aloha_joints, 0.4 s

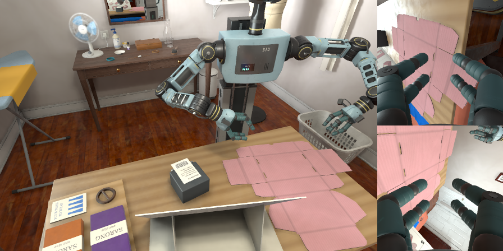R joints 15 50 -15 116 99 -65 -65, 455 -127 969, 21 84 -50, -17 53 83, 34, tips 19 -25 131, 19 25 131, -19 25 131, -19 -25 131. L joints -10 90 -10 107 131 -63 -80, 386 298 893, 3 -69 -72, -20 70 -68, 34, tips 19 25 131, 19 -25 131, -19 -25 131, -19 25 131. Torso joints 677. Base. Camera 1134 -413 1520, -80 6 -60, 9 100 -2
[-0.168, 1.567, -0.182, 1.860, 2.290, -1.093, -1.396, 0.30, 0.019, 0.025, 0.131, 0.019, -0.025, 0.131, -0.019, -0.025, 0.131, -0.019, 0.025, 0.131, 0.259, 0.874, -0.259, 2.020, 1.721, -1.140, -1.140, 0.30, 0.019, -0.025, 0.131, 0.019, 0.025, 0.131, -0.019, 0.025, 0.131, -0.019, -0.025, 0.131, 0.677, 0.000, 0.000, 0.000]

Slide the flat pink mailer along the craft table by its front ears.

[-0.169, 1.566, -0.182, 1.860, 2.290, -1.094, -1.396, 0.30, 0.019, 0.025, 0.132, 0.019, -0.025, 0.131, -0.019, -0.025, 0.131, -0.019, 0.025, 0.131, 0.349, 1.062, -0.494, 1.982, 1.775, -1.231, -0.951, 0.31, 0.019, -0.026, 0.131, 0.019, 0.025, 0.131, -0.019, 0.025, 0.131, -0.019, -0.025, 0.131, 0.677, 0.000, 0.000, 0.000]
